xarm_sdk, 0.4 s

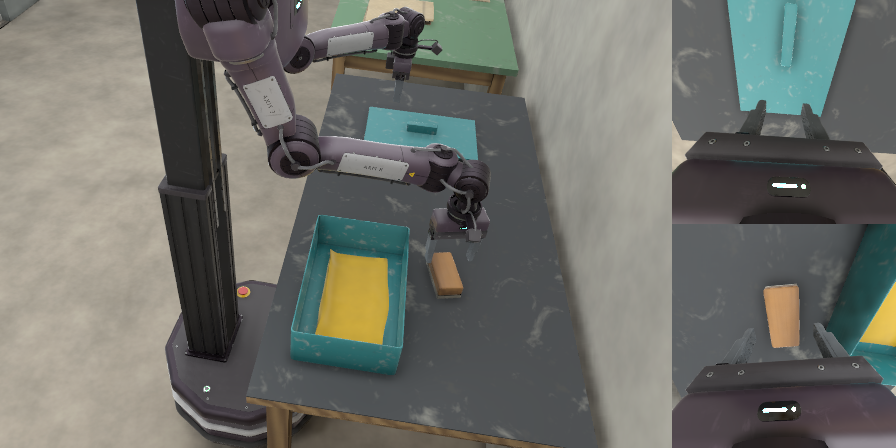R 501 -101 81, 0 0 -100, -96 -28 0, 84. L 329 470 133, 0 0 -100, 3 -100 0, 50. Base. Camera 335 -993 964, -7 72 -69, 98 16 7
right.set_servo_cartesian([500.8, -100.6, 81.5, 179.9, -0.1, -73.5])
right.set_gripper_position(646)
left.set_servo_cartesian([328.7, 470.1, 132.9, -180.0, 0.0, 1.9])
left.set_gripper_position(389)
base.move(0.0, 0.0, 0.0)

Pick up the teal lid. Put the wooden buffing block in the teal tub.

right.set_servo_cartesian([501.1, -100.8, 72.1, 179.9, -0.1, -73.5])
left.set_servo_cartesian([344.8, 470.8, 116.2, -179.9, -0.1, 1.8])
